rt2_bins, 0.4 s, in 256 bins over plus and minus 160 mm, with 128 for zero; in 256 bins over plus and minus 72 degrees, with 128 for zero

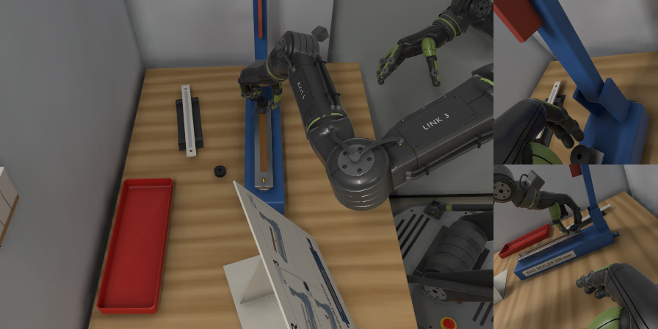R 275 79 133, -34 81 -47, 94 34 -10, 96, tips 15 -12 123, 21 106 124, 4 106 125, -13 107 122, -28 104 102. L 522 294 97, -1 0 -100, -100 5 1, 40, tips 15 -19 124, 23 -74 125, 6 -75 125, -10 -39 63, -21 -39 58. Base. Camera 25 915 839, 42 -47 -78, -78 -63 -5

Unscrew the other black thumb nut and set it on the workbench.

0 128 128 128 128 128 128 0 128 128 128 128 128 128 128 128 128 128 128 128 128 128 128 128 128 128 128 128 102 147 128 128 128 128 128 128 128 128 128 128 127 129 128 128 128 128 128 128
